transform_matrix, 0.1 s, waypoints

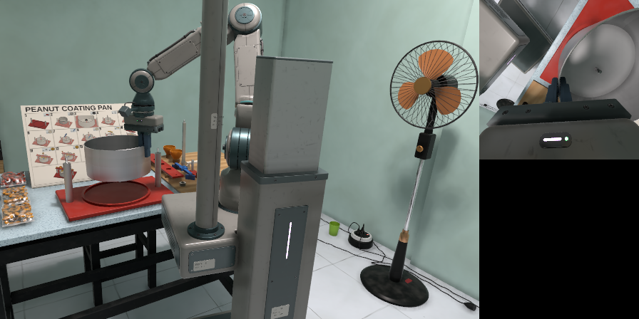R 291 251 174, -1 -3 -100, 58 81 -3, 4. Base. Camera -785 360 489, 89 -36 -29, -35 -93 7
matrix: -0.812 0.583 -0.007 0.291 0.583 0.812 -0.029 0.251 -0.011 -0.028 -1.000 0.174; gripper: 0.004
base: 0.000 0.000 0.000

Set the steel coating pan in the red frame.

matrix: -0.813 0.582 0.004 0.292 0.582 0.813 -0.010 0.252 -0.009 -0.005 -1.000 0.129; gripper: 0.000
base: 0.000 0.000 -0.001
